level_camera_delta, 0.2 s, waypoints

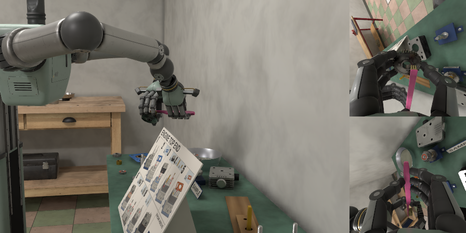R 31 222 1409, 31 69 65, -21 72 -66, 7, tips 0 -14 144, 23 11 145, 0 11 145, -23 10 145. L -85 246 1442, -19 73 -66, 32 68 66, 57, tips 0 36 145, 23 -31 146, 0 -38 147, -23 -29 146. Base. Camera 512, 0 17 99, 100 -1 0

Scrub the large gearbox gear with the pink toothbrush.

R499499499500501499493t500533480i500481491m500478488r500479488 L500499499500500500485t500480496i500508499m500519497r500505499 B500500500
